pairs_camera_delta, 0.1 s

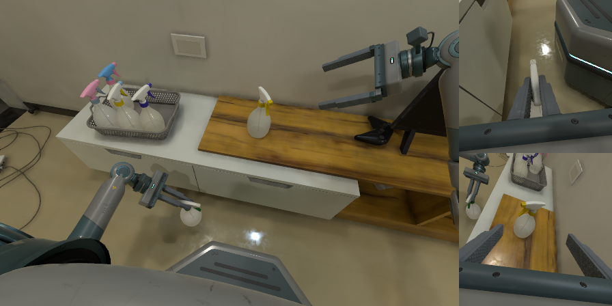R 280 -196 581, -74 6 67, 23 -91 33, 128. L -160 197 771, 80 48 36, -22 79 -58, 16. Camera 975, 0 -59 -80

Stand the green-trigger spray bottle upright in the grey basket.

R: position x=+0 y=+0 z=+0 rotation rx=+0.0 ry=+0.1 rz=+0.0 | L: position x=+0 y=-8 z=-11 rotation rx=-0.2 ry=+0.4 rz=-0.1 grip=-16
